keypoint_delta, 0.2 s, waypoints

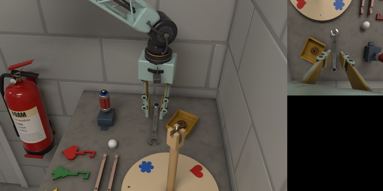R 43 689 776, -2 100 0, -98 -2 21, 40. Base. Camera 756, 0 62 78, 100 0 0

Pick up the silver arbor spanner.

R500514500505499506503501494 B500500500
